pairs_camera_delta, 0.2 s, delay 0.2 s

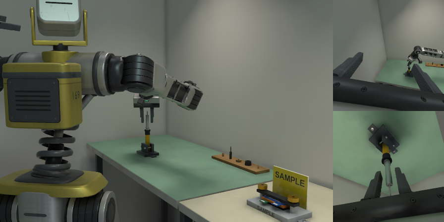R -86 38 1560, 0 87 49, -100 1 -1, 30. L -563 -315 1257, 66 -1 76, 69 42 -59, 110. Base. Camera 1188, 0 -99 -12

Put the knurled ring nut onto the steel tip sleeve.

R: position x=+0 y=-24 z=-10 rotation rx=+0.2 ry=+0.2 rz=+0.0 | L: position x=+0 y=+0 z=+0 | base forward=+0 left=+0 turn_left=+0.0
